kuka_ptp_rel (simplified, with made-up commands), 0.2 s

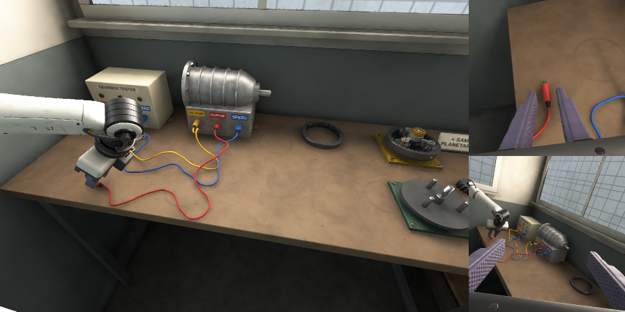R joints 0 50 62 117 -46 90 -34, 316 -335 1205, 50 86 -7, 86 -49 14, 128. L joints 108 64 -123 115 -113 103 142, 395 475 887, -3 63 -78, 100 4 0, 30. Torso joints 320. Base. Head 18 42. Camera 150 25 1295, 71 22 -67, 30 -95 0

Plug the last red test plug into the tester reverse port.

L: PTP_REL {A1 -1.62, A2 0.09, A3 -0.50, A4 -1.90, A5 -0.85, A6 -1.49, A7 0.30}
